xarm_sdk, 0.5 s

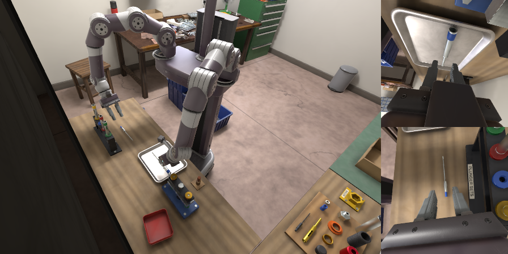R 396 -253 845, 8 58 -81, 99 -15 -1, 36. L 448 141 832, -14 -53 -83, 96 -26 0, 31. Base. Camera 884 521 1625, -62 -36 -70, -57 81 9
right.set_servo_cartesian([396.2, -252.8, 845.4, -179.3, -35.6, 80.8])
right.set_gripper_position(326)
left.set_servo_cartesian([447.9, 140.8, 832.1, 179.9, 33.5, 74.6])
left.set_gripper_position(278)
base.move(0.0, 0.0, 0.0)

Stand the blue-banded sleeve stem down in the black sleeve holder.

right.set_servo_cartesian([397.5, -251.5, 828.0, -180.3, -40.0, 77.1])
left.set_servo_cartesian([447.9, 140.7, 832.0, 179.9, 33.4, 74.5])
base.move(0.1, -0.1, 0.0)
